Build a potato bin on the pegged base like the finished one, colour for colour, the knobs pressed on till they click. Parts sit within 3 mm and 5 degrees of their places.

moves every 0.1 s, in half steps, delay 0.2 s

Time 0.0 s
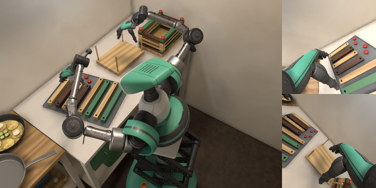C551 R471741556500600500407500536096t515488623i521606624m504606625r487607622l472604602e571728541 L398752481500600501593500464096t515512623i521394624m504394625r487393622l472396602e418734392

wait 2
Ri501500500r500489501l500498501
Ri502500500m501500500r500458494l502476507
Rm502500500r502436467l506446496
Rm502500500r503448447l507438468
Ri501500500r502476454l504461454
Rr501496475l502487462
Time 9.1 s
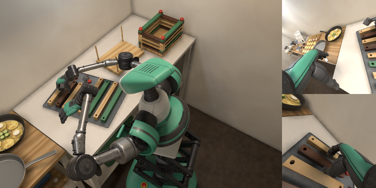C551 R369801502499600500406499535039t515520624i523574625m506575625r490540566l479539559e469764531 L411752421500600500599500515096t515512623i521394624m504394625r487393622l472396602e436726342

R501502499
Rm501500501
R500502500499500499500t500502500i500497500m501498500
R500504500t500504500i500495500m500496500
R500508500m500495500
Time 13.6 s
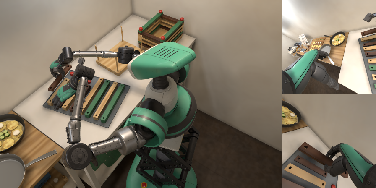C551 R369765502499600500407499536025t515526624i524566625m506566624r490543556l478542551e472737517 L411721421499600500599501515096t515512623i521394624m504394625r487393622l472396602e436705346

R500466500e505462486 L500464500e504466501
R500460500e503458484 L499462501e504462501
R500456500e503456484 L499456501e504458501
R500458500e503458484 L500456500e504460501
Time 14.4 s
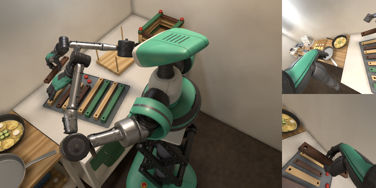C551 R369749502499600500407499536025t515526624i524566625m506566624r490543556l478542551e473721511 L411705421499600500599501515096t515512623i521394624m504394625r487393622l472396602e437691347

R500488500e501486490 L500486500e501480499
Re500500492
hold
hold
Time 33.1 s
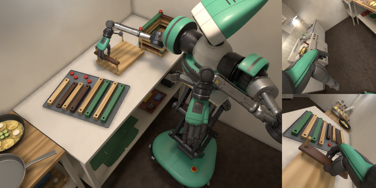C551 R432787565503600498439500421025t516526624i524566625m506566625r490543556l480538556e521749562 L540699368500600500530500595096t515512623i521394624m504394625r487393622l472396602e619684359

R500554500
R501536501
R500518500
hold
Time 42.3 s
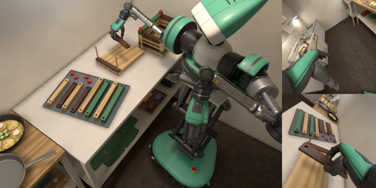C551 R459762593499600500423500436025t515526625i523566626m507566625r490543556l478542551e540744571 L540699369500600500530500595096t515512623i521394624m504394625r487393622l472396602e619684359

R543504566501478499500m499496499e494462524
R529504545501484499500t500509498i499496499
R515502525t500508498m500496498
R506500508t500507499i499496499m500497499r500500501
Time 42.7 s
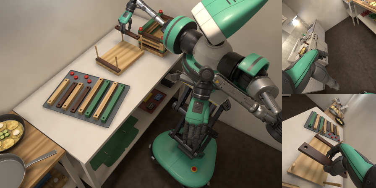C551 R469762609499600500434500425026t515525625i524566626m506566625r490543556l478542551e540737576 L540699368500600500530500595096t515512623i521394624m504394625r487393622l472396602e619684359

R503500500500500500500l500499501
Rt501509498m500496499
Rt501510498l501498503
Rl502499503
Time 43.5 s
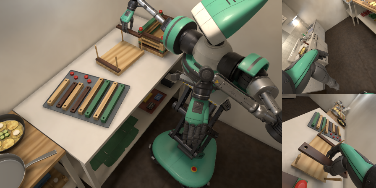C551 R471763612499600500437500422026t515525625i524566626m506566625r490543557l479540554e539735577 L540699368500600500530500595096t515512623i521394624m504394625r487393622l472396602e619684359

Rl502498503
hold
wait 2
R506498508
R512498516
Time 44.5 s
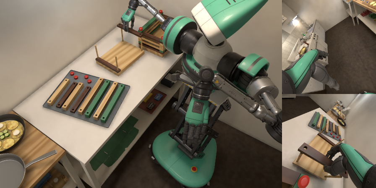C551 R473763615499600500436500423026t515525625i524566626m506566625r490543557l481536558e540734577 L540699368500600500530500595096t515512623i521394624m504394625r487393622l472396602e619684359

R501506501
R501508499
R500506497
R499504499
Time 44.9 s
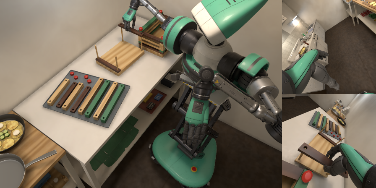C551 R475764617499600500436500423026t515525625i524566626m506566625r490543557l481536558e540734578 L540699368500600500530500595096t515512623i521394624m504394625r487393622l472396602e619684359

R499502501
R499502504
R500502503
R501502501
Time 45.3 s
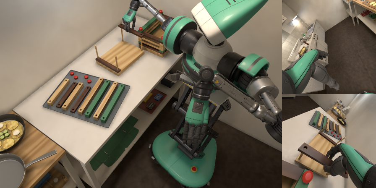C551 R474765617500600500436500423026t515525625i524566626m506566625r490543557l481536558e540734578 L540699368500600500530500595096t515512623i521394624m504394625r487393622l472396602e619684359

R501502499
R501502499
hold
R500500500
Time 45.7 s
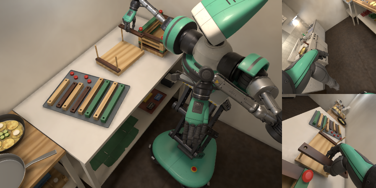C551 R475766617500600500436500423026t515525625i524566626m506566625r490543557l481536558e540734577 L540699368500600500530500595096t515512623i521394624m504394625r487393622l472396602e619684359

hold
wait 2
R500516500
R500534500
R500556500
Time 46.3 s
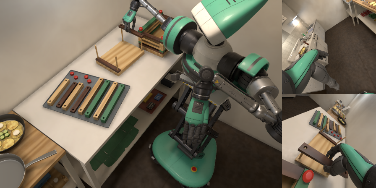C551 R475766617499600500436500423026t515525625i524566626m506566625r490543557l481536558e540734577 L540699368500600500530500595096t515512623i521394624m504394625r487393622l472396602e619684359

R500570500
R500576500
R500576500
R501576499500500500500
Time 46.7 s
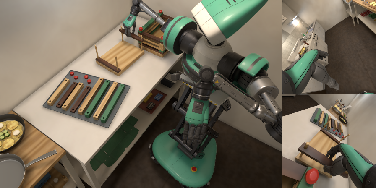C551 R475777617500600500436500423026t515525625i524566626m506566625r490543557l481536558e539737576 L540699368500600500530500595096t515512623i521394624m504394625r487393622l472396602e619684359

R501572499
R500556500
R500538500
R500520500
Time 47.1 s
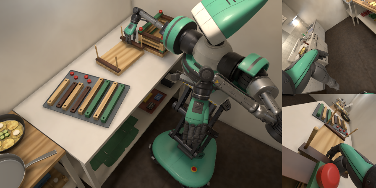C551 R475796617500600500436500423026t515525625i524566626m506566625r490543557l481536558e536741573 L540699368500600500530500595096t515512623i521394624m504394625r487393622l472396602e619684359

hold
hold
hold
Rt501507499i500496499m500497499l500499501
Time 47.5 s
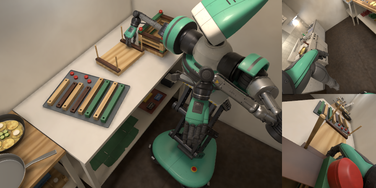C551 R475799618500600500436500423026t515525625i524566626m506566625r490543557l481536558e535741573 L540699368500600500530500595096t515512623i521394624m504394625r487393622l472396602e619684359

R500500500t500502500i500499500m500499500
Rt500499500i500501500m500501500l500501500
Rt500499500i500502500l500501499
Rt500498500i500502500m500502500
Rt500498500i500503500m500503500
Rt500497500i500503500m500503500
Rt500499500i500504500r500498502l500501501
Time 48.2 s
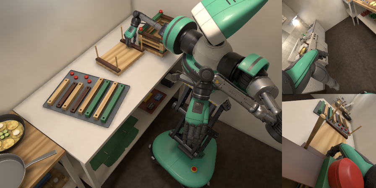C551 R475799618500600500436500423030t515523625i524568626m507568625r490543557l480536558e535741573 L540699368500600500530500595096t515512623i521394624m504394625r487393622l472396602e619684359

R500490500t500498500i499505500m500504501r500498504l500501500
R500472500t500497500i499506500m500505501r500499503
R500446500r500497504l500501500
R500416500m500503500r500499505l500501500
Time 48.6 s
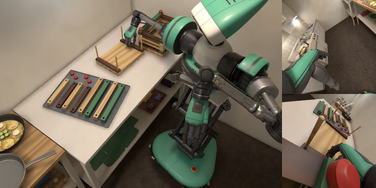C551 R475797618500600500436500423038t515520625i524574626m507573625r490541560l479537559e536741573 L540699368500600500530500595096t515512623i521394624m504394625r487393622l472396602e619684359

R497400489500504500500
R484402467499510499500r500501503l500501500
R470422438499520499500l500501501
R456452409500528500500r500500501
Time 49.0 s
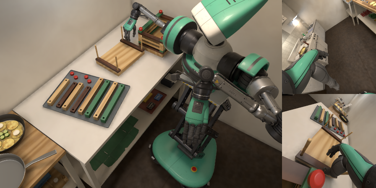C551 R474780616500600501435500424043t515518625i524576626m507576626r490540565l479538559e540739574 L540699369500600500530500595096t515512623i521394624m504394625r487393622l472396602e619684359

R449474392500534500500r500500501
R447480385500534500500
R452480384497534500500
R456480382497534500500
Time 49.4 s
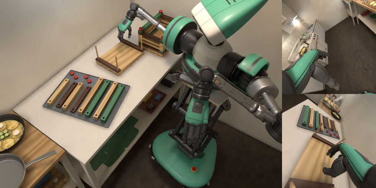C551 R463770593500600501418501442043t515518625i523576626m507576626r490540566l479539560e546749566 L540699368500600500530500595096t515512623i521394624m504394625r487393622l472396602e619684359

R460480383499534501500
R464480381500534500500
R470482378500534500500
R474486377499534501500
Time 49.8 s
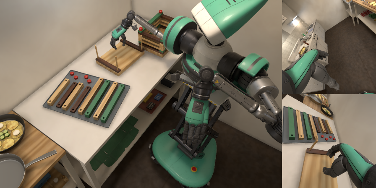C551 R455766570499600501408500462043t515518625i523576626m507576626r490540566l479539560e547755560 L540699368500600500530500595096t515512623i521394624m504394625r487393622l472396602e619684359

R477498379499532501500
R483522382499532499500
R486542385499530499500
R489552387500528500500
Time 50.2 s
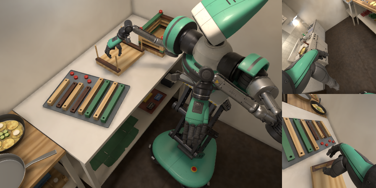C551 R450765544499600501401499485043t515518625i523576626m507576626r490540566l479539560e545760554 L540699368500600500530500595096t515512623i521394624m504394625r487393622l472396602e619684359

R493554388500528500500
R496556388499528501500
R497556387500526500500
R500556387500526500500e472516459
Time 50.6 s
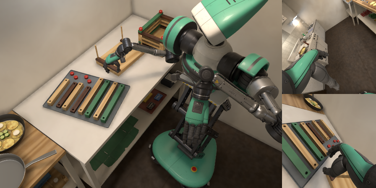C551 R448776519500600500400500507043t515518625i523576626m507576626r490540566l479539560e543765546 L540699368500600500530500595096t515512623i521394624m504394625r487393622l472396602e619684359

R499552391500526500500e470514459
R500550398500524500500e472514448
R501540412500520500500e470508459
R501530439500514500500e472502480
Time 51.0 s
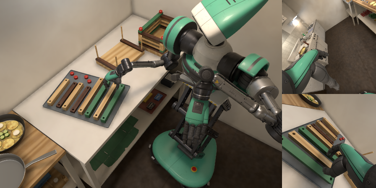C551 R448789493500600500404500528043t515518625i523576626m507576626r490540566l479539560e537770532 L540699368500600500530500595096t515512623i521394624m504394625r487393622l472396602e619684359

R501516466500508500500
R501506487
hold
hold
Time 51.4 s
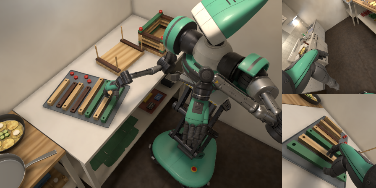C551 R448794484500600500406500535043t515518625i523576626m507576626r490540566l479539560e533770529 L540699368500600500530500595096t515512623i521394624m504394625r487393622l472396602e619684359

hold
hold
Re491496513
Re472488537
Re459478555
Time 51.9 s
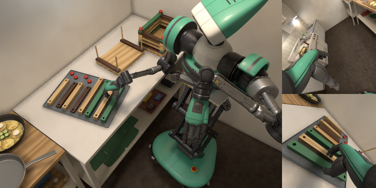C551 R448794484500600500406500535043t515518625i523576626m507576626r490540566l479539560e532770530 L540699368500600500530500595096t515512623i521394624m504394625r487393622l472396602e619684359

R500500503e453470558
Re450464555
R499500501e449462551
Re449458545
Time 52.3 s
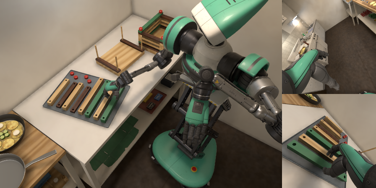C551 R448794484500600500406500535043t515518625i523576626m507576626r490540566l479539560e525766538 L540699368500600500530500595096t515512623i521394624m504394625r487393622l472396602e619684359

R499498501500502500500e450454541
Re456458533
R500498500500500500500
R500500500
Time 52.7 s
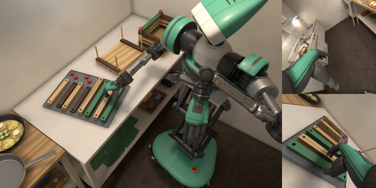C551 R448794484500600500406500535043t515518625i523576626m507576626r490540566l479539560e514757548 L540699368500600500530500595096t515512623i521394624m504394625r487393622l472396602e619684359

hold
hold
hold
R503504497
R505512494
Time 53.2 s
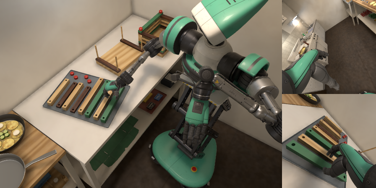C551 R448794484500600500406500535043t515518625i523576626m507576626r490540566l479539560e511754550 L540699368500600500530500595096t515512623i521394624m504394625r487393622l472396602e619684359

R505520494499502499500
R504528496
R503536497e504504498
R501536499e503502500
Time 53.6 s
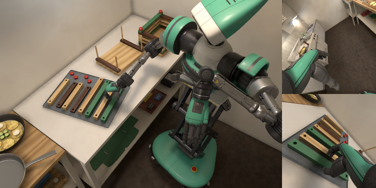C551 R449798482500600499407501536043t515518625i523576626m507576626r490540566l479539560e512756549 L540699368500600500530500595096t515512623i521394624m504394625r487393622l472396602e619684359

R500522500
R500508500
hold
Rm500502500
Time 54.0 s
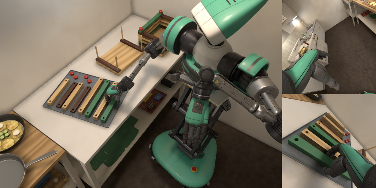C551 R449803482500600499407500536042t515518625i523576626m507575625r490540566l479539560e513756549 L540699368500600500530500595096t515512623i521394624m504394625r487393622l472396602e619684359

Rt500504499i500496499m500498500
R499508501t500506499i500494499m500496500
R500512500t500505500i500494500
R501512501t500504500i500496500m500496500
Rt500503500i500496500
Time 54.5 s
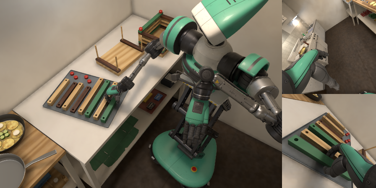C551 R449803482499600500407499536034t515523624i523571625m506571625r490540566l479539560e513756549 L540699368500600500530500595096t515512623i521394624m504394625r487393622l472396602e619684359

Rt500504500i500495500m500496501
hold
Rt500499500i500501500m500497501
Rt501511497i499495498m500497499r500500499l500501499
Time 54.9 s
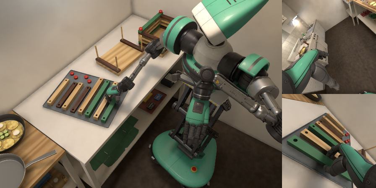C551 R449803482499600500407499536028t515525624i524567626m506568625r490540566l479539560e513756549 L540699368500600500530500595096t515512623i521394624m504394625r487393622l472396602e619684359

Rt502523493i499489497m499493497r500500497l501500497
Rt503531489i498485496m499490496
Rt503531489i498485496m499488496r500500497l501501497
Ri498484495r500500497l501501497
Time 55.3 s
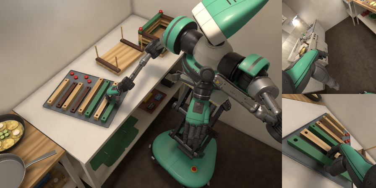C551 R449803482499600500407499536025t515527624i524567625m506567624r490540564l479539557e513756549 L540699368500600500530500595096t515512623i521394624m504394625r487393622l472396602e619684359

Rt502523493i499488497m500491497r500500498l500500498
R501508501t501508498i500496499m500497499r500500501l500499501
R501506501t500499500i500501500m500501500
R499504501t500499500i500501500m500502500
